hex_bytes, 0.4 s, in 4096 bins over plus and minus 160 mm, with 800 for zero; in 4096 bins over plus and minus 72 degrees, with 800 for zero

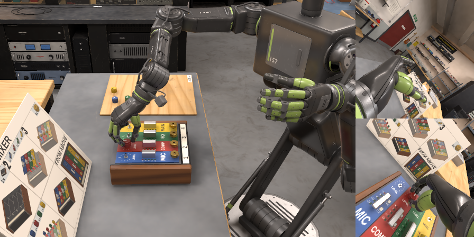R -145 683 903, 1 100 -1, -93 1 -36, 21, tips 16 29 125, 24 64 125, 6 66 125, -10 43 56, -22 42 51. L 196 363 676, -95 -9 29, 28 13 95, 96, tips 15 12 123, 21 -106 124, 4 -106 125, -13 -107 122, -28 -104 102. Base. Camera 782, 1 55 83, 100 -2 0

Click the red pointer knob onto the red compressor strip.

8017F772B800800800AE47F67D68017F483080D8008088008027E785C8027F0848800800800800800800000800800800800800800800800800800800800800800800800800800
